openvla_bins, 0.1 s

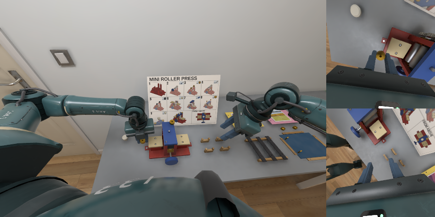R 238 90 462, -33 59 74, 32 -67 67, 46. L -94 145 545, -1 71 70, 98 -11 13, 25. Base. Camera 599, 0 -72 -70

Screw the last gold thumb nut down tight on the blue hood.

128 128 128 128 128 128 107 144 123 116 128 117 118 1 128 128 128
